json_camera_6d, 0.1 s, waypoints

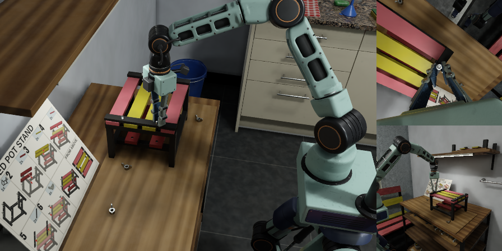R -94 -24 1353, -5 77 63, 63 52 -58, 16. Base. Camera 1064, 5 -77 -64
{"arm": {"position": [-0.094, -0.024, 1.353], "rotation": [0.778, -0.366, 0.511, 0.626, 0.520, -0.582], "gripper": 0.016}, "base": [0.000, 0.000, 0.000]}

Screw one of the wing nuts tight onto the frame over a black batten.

{"arm": {"position": [-0.094, -0.024, 1.353], "rotation": [0.780, -0.365, 0.509, 0.624, 0.520, -0.583], "gripper": 0.056}, "base": [0.000, 0.000, 0.000]}
